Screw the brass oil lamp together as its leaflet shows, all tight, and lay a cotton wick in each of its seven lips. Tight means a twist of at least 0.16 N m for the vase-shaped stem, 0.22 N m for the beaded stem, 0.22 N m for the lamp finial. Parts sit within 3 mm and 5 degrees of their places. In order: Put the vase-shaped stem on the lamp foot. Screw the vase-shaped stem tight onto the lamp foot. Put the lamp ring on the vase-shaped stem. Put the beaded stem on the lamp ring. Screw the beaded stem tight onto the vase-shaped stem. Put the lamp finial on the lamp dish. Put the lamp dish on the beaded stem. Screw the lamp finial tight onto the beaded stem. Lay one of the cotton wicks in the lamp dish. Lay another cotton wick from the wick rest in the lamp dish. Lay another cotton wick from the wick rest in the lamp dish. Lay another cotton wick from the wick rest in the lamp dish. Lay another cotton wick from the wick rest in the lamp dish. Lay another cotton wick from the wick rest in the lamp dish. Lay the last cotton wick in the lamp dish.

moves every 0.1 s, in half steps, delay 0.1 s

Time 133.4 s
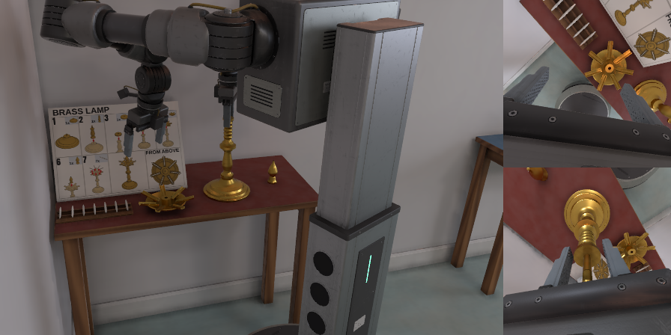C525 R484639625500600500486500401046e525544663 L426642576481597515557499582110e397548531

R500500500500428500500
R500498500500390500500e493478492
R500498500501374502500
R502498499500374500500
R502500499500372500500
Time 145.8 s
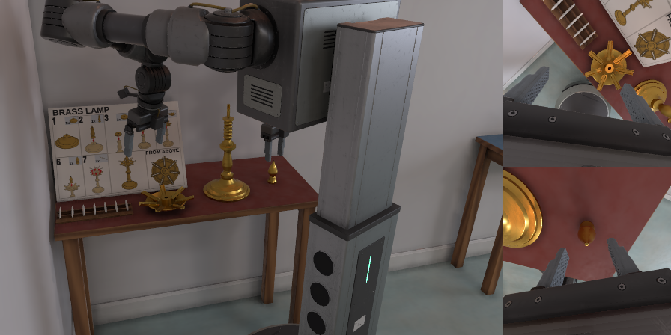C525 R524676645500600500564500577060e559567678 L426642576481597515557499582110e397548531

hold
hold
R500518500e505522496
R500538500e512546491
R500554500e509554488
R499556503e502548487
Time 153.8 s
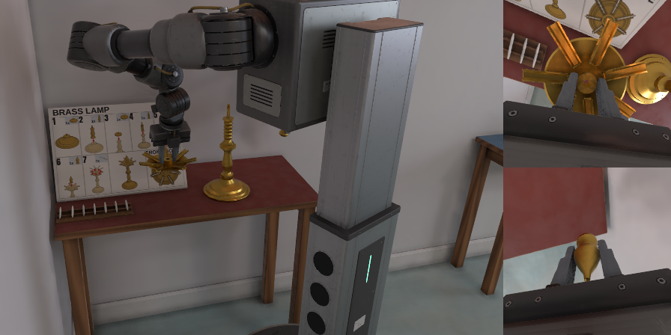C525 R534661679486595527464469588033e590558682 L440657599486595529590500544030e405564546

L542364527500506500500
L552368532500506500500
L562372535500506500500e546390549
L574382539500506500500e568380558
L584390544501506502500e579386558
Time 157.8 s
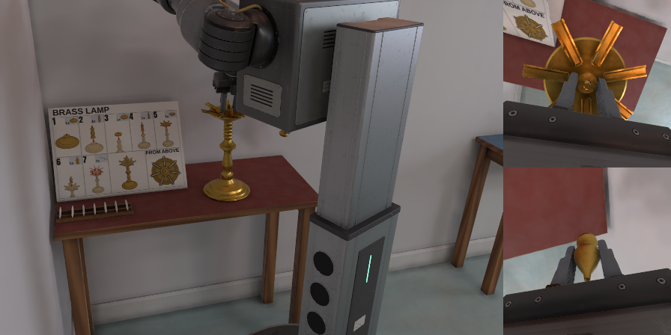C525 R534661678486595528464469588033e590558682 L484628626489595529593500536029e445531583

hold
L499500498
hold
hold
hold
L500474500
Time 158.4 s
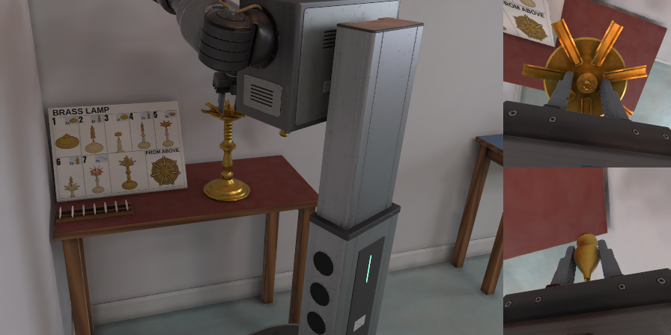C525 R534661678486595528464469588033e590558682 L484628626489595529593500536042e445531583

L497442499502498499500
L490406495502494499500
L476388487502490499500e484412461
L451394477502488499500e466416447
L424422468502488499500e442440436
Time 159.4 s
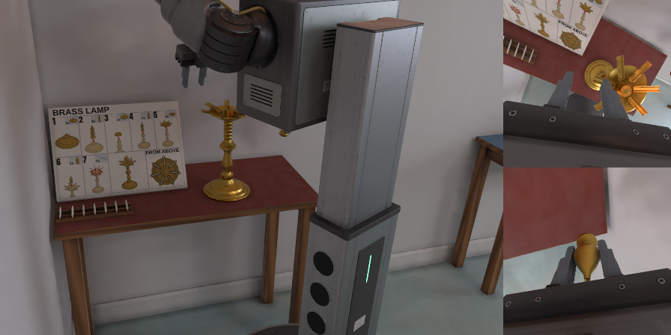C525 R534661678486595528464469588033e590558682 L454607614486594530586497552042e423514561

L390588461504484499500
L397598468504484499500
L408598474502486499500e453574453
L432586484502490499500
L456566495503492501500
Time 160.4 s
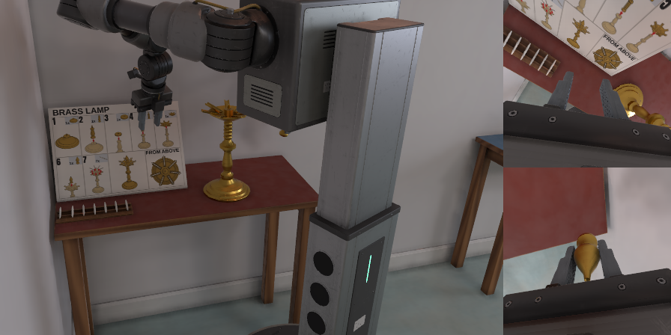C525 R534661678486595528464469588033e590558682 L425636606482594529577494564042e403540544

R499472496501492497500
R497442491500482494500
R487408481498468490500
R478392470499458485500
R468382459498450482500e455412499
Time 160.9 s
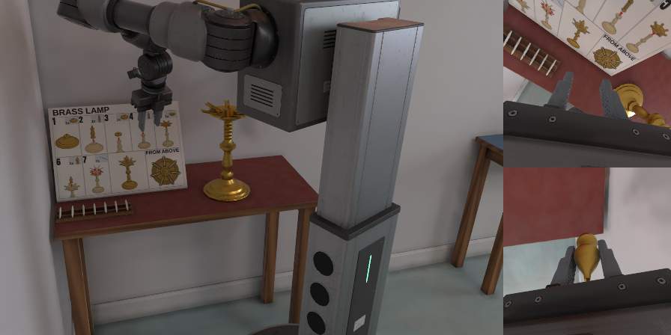C525 R533649676486596525449471581033e590552682 L425636606482594529577494564042e403540544

R458384449497444480500e436406494
R451394441497438480500e428410488 L500500500
R444404435495434481500e423418481
R438412429495434481500e417422477
R434420424494434483500e412432470
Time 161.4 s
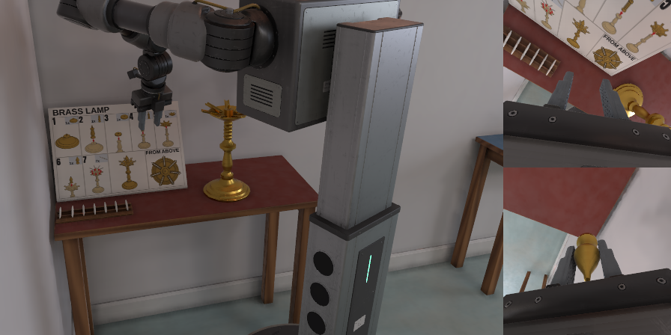C525 R522623663491598516413484546033e576531680 L425636606483594529577494564042e403540544

R427430418493432486500e408438463
R422440416493432486500
R416450411491434488500
R411460409492438490500
R409478410490442491500
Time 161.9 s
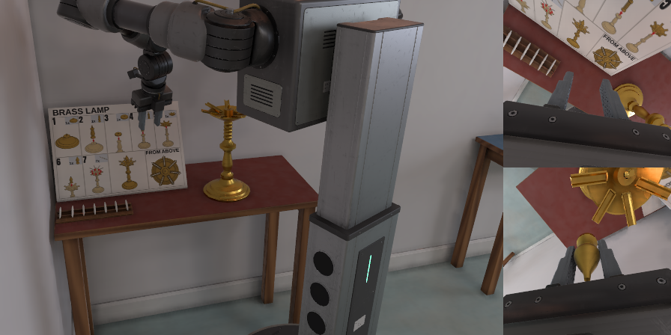C525 R501608640497600506401498487033e548515669 L425636606483594529577494564042e403540544

R411494413491448493500
R423516430492460496500e414510453
R445532454496472499500
R471540479498486501500
R491538493
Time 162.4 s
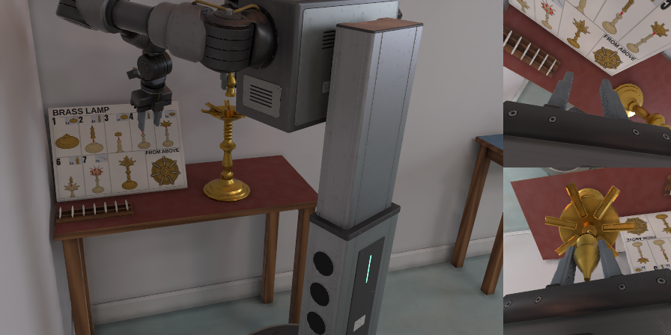C525 R484612625500600500410500457033e529518659 L424636606483594529577494564042e403540544

R503524501
hold
hold
hold
hold
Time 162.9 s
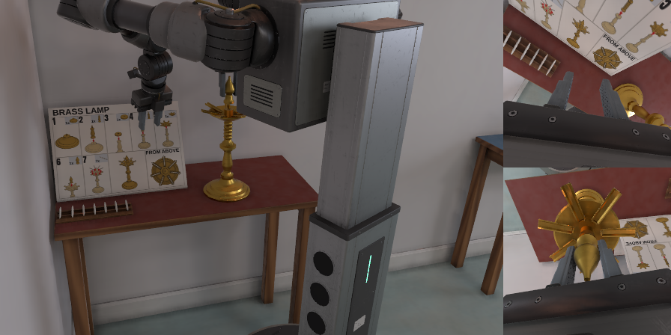C525 R484615625500600500410500457033e528521660 L425636606483594529577494564042e403540544

R500498500
R500502500
R500510500
R500518500
R500520500
R500514500
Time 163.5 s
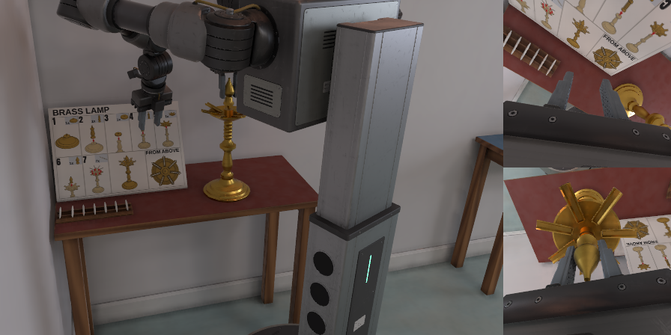C525 R484617625500600500410500457033e528522660 L425636606483594529577494564042e403540544

R500506500
hold
hold
hold
R500500500500550500500
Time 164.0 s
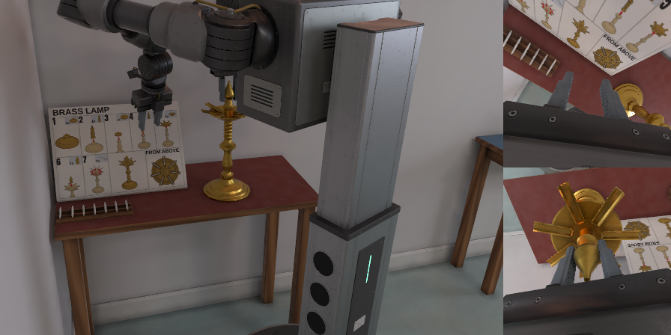C525 R484619625500600500410500457033e527524660 L425636606482594529577494564042e403540544

R500500500500598500500
R500500500500628500500
R501500497498628501500e500502500
R500500500498632501500e501488497
R500500500500630500500
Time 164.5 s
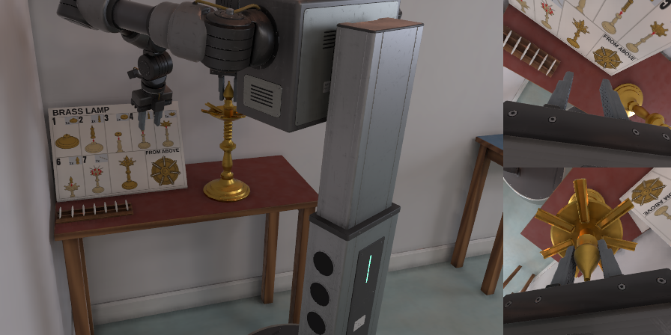C525 R484619625500600500409500541033e527525661 L425636606483594529577494564042e403540544

R500500500500630500500
R500500500500630500500e501504502
R500500500500630500500e499492496
R499500498500632500500
R499500498500630500500
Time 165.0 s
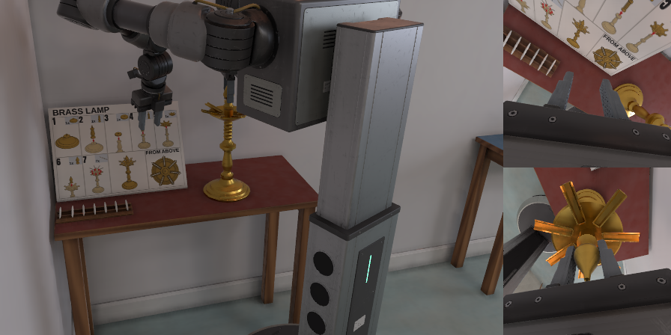C525 R484619625500600500486500599033e527525661 L425636606483594529577494564042e403540544

R500500500500630500500e499496498
R500500500501630502500e498488494
R500500500501630502500
R500500500500630500500e501510504
R500500500498630501500e499496496
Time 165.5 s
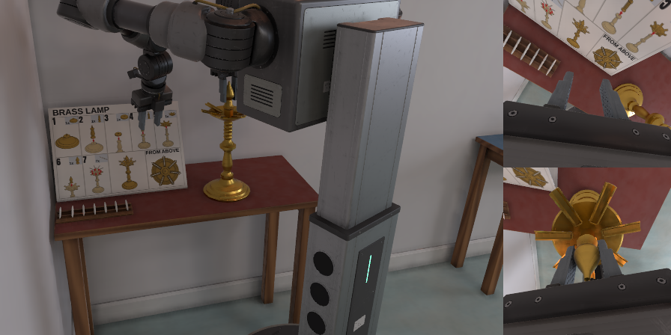C525 R484619625500600501583500556033e527526661 L425636606483594529577494564042e403540544

R500500500498630501500e501490497
R500500500501632502500
R500500500501630502500e501510504
R500500500500630500500e499496498
R500500500501630502500
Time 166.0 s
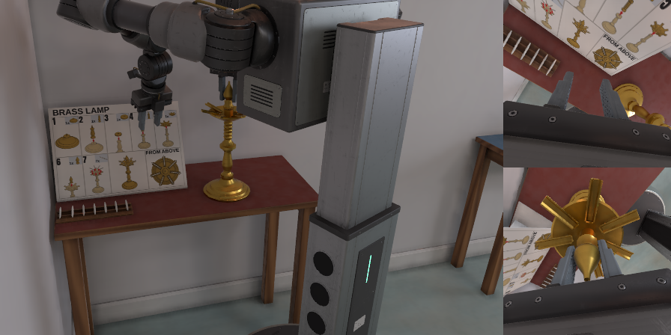C525 R484619625500600500581500441033e527526661 L425636606483594529577494564042e403540544

R500500500501630502500e501506502
R500500500501630502500
R500500500500622500500e497504499
R500500500500582500500
hold
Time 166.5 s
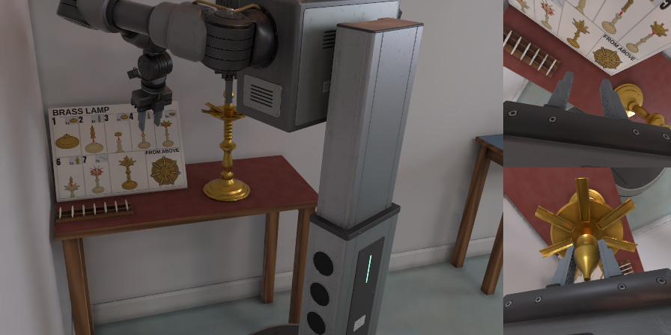C525 R484620625500600500487500401033e527527661 L425636606483594529577494564042e403540544

hold
hold
R500502500500500500513
hold
hold
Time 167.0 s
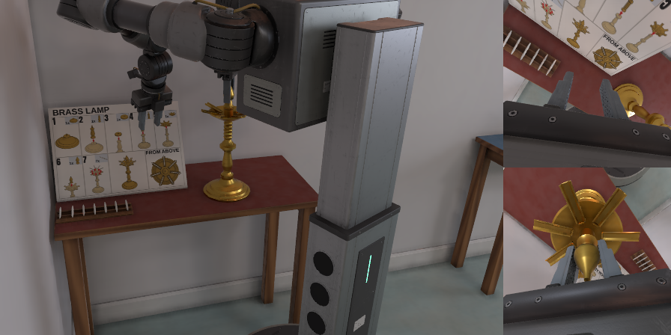C525 R484620625500600500480500402036e527527661 L425636606483594529577494564042e403540544

hold
R502500499500492500500
R502500499500450500500e498488494
R500498500500404500500
R500498500500376500500
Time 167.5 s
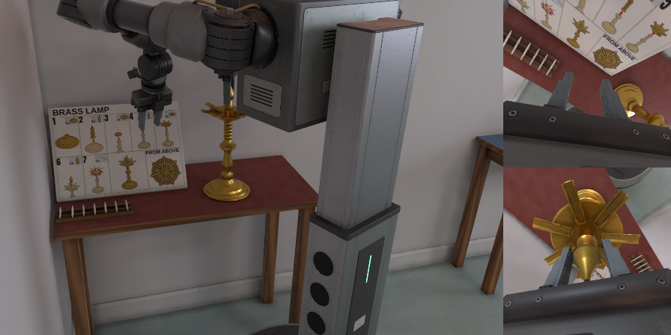C525 R484620625500600500501500400046e527526661 L425636606483594529577494564042e403540544

R499498498500372500500e500480494
R502500499500370500500
R500500500500370500500
R500500500500368500500e496480489
R500500500500370500500
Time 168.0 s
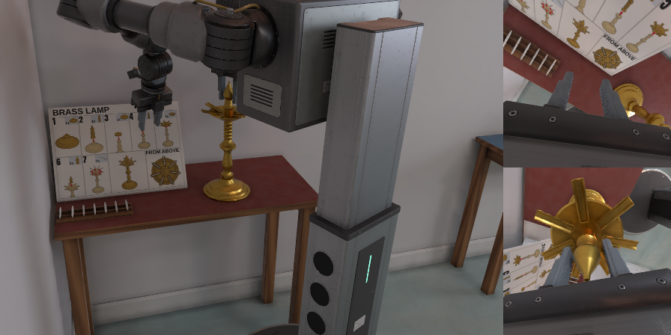C525 R484620625500600500590500456046e527522659 L425636606483594529577494564042e403540544

R500498500500370500500
R502498499500370500500e498480490
R500500500500368500500
R500500500501368502500
R500498500500370500500e498480488
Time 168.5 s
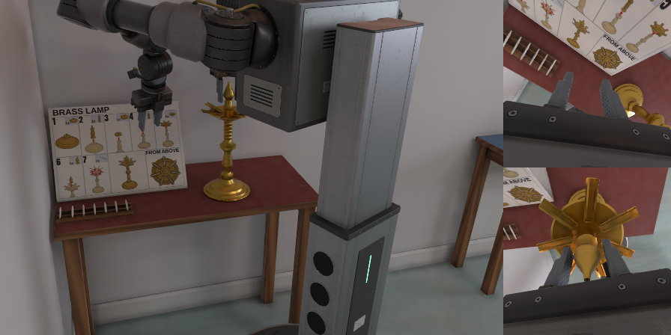C525 R484620625501600500585500552046e526517657 L425636606483594529577494564042e403540544

R500498500500370500500
R500498500500370500500
R500500500500370500500e495482487
R500500500500370500500
R500500500500370500500e496478484
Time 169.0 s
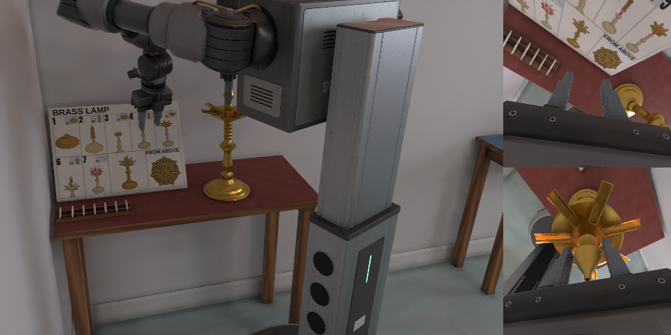C525 R484620625500600500480500598046e525512653 L425636606483594529577494564042e403540544

R502500499498368501500
R502498499500370500500
R502498499500370500500e499494496
R500500500500370500500
R500500500500370500500
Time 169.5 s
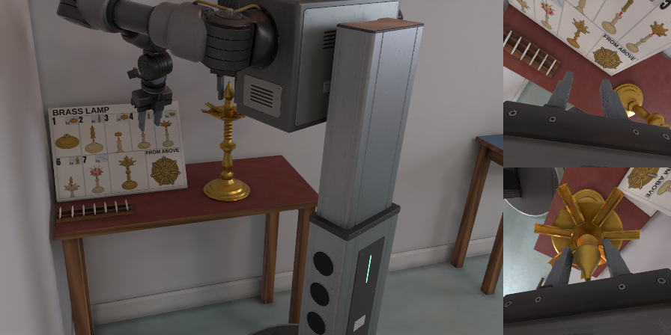C525 R484619625500600500403500524046e524509651 L425636606483594529577494564042e403540544

R500500500500378500500
R500498500500420500500
R500500500500466500500
R500500500500494500500
hold
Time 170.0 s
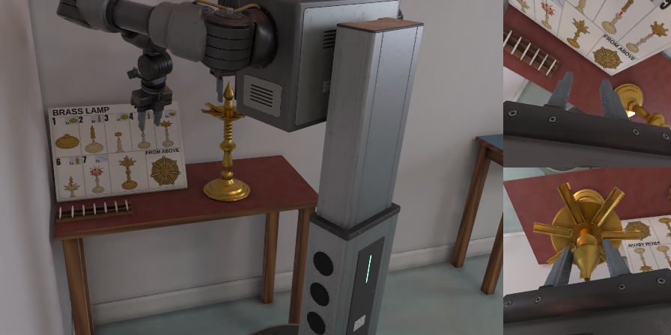C525 R484620625500600500410500457046e524508649 L425636606483594529577494564042e403540544

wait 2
R500500500500500500460
R500500500500500500460
R502500499500500500460
R502500499500500500462
hold
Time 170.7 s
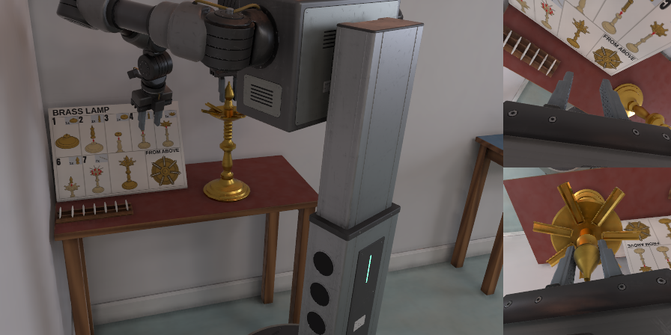C525 R484620625500600500410500457033e524508649 L425636606483594529577494564042e403540544

hold
R500500500500508500500
R500500500500548500500
R500500500500594500500
R500500500500622500500
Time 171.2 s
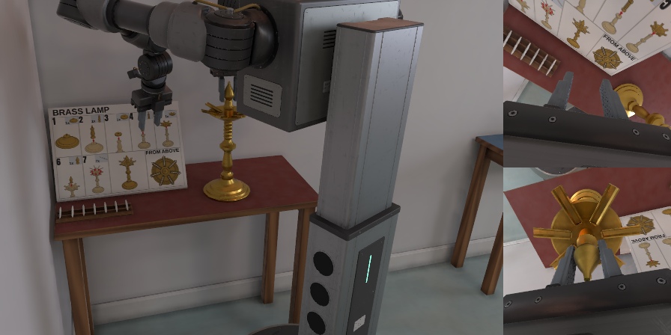C525 R484620625500600500403500476033e524508650 L425636606483594529577494564042e403540544

R500500500500628500500e505516513
R501500497500628500500
R499500498500628500500
R500500500500630500500
R500500500500630500500e505516515
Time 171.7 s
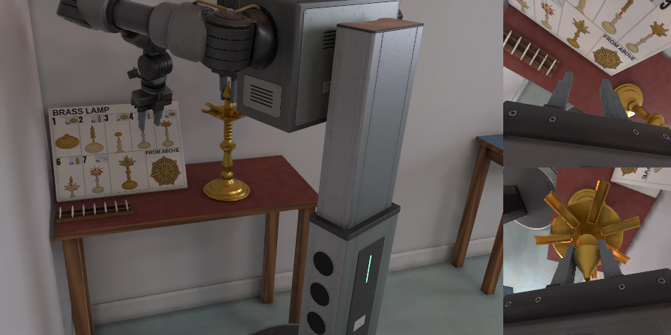C525 R484620625500600500434500575033e525513653 L425636606483594529577494564042e403540544

R499500498500630500500
R499500498500628500500
R500500500500628500500e504516511
R500500500501630502500
R500500500501630502500
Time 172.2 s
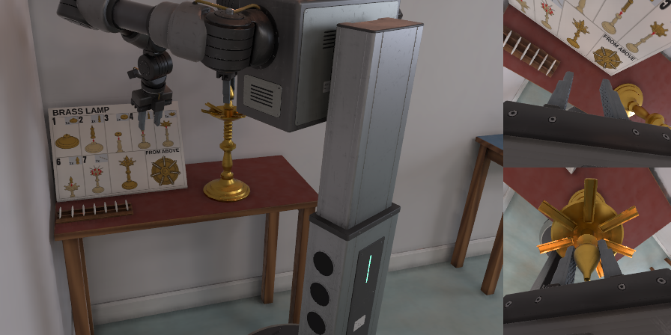C525 R484620625500600500547500588033e526518657 L425636606483594529577494564042e403540544

R500500500500630500500e504516511
R500500500500630500500
R500500500500630500500
R500500500500630500500
R500500500500628500500e503516509
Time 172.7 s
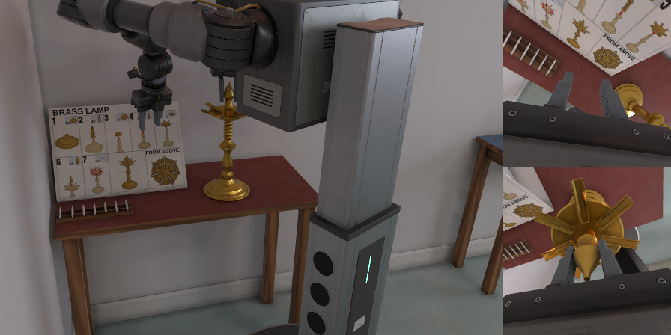C525 R484620625500600500600500498033e527523660 L425636606483594529577494564042e403540544

R500500500500630500500
R500500500500628500500
R500500500500630500500e503514508
R500500500501628502500e501504502
R500500500501630502500e501490497
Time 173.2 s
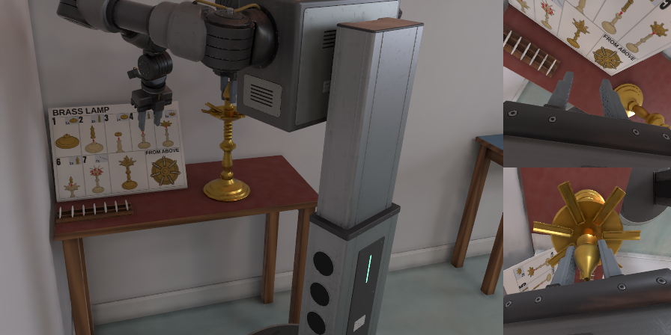C525 R484620625500600500543500410033e527526661 L425636606483594529577494564042e403540544

R500500500500622500500
R500500500500580500500
R500500500500534500500
hold
hold
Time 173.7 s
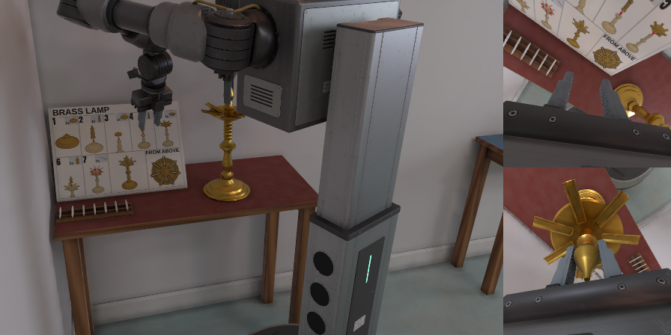C525 R484620625500600500486500401033e527527661 L425636606483594529577494564042e403540544

R502500499500500500513
hold
hold
hold
hold
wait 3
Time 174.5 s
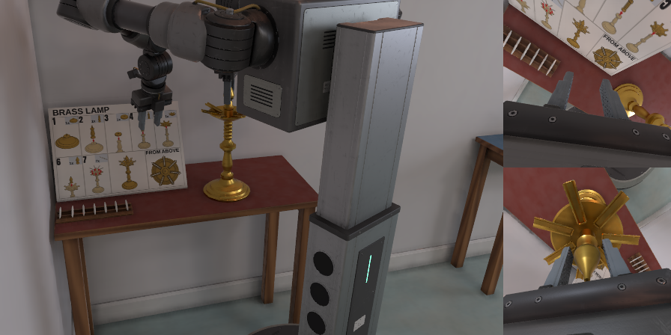C525 R484620625500600500486500401046e527527661 L425636606483594529577494564042e403540544

R500500500500492500500
R500498500500450500500e498486494
R500498500500404500500
R499498498500376500500
R499502498500370500500e497482491
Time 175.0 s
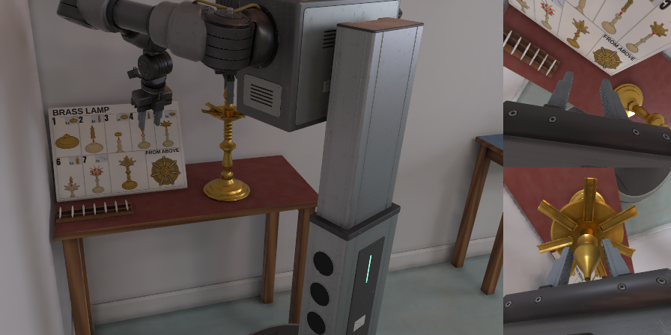C525 R484620625500600500539500408046e527524660 L425636606483594529577494564042e403540544

R500500500500370500500
R500500500500370500500
R500498500500368500500e499480492
R500500500500370500500
R500498500500370500500
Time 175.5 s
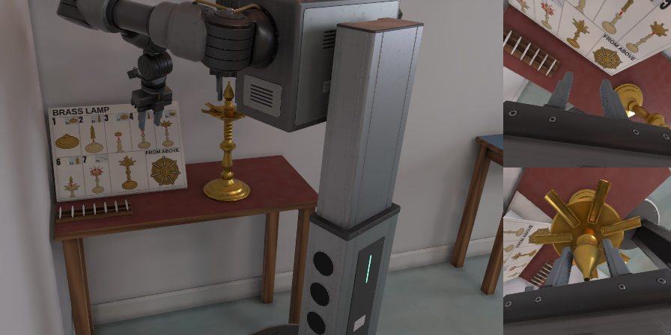C525 R484620625500600500599500483046e526521658 L425636606483594529577494564042e403540544

R502500499500370500500e498480490
R500498500500370500500
R500500500500370500500
R500500500500370500500e498480490
R500500500498370501500
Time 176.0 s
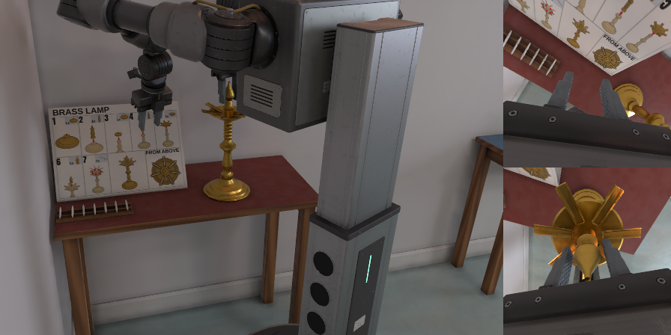C525 R484620625501600500558499581046e525516655 L425636606483594529577494564042e403540544

R500500500498370501500e497478486
R500500500500370500500
R500498500501370502500
R502498499500368500500
R500500500500370500500e496480484
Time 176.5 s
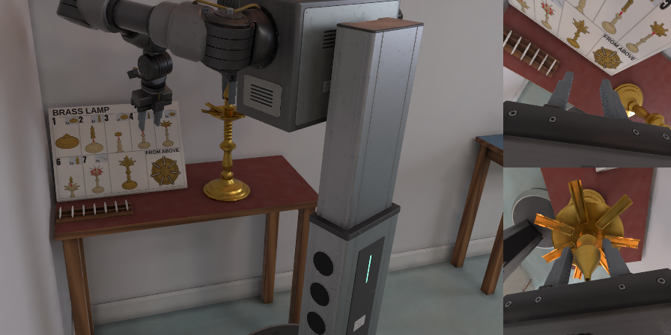C525 R484620625500600500453500588046e525511652 L425636606483594529577494564042e403540544

R500500500500370500500e498494494
R500500500500372500500
R500500500500370500500
R502500499500368500500
R502500499500378500500
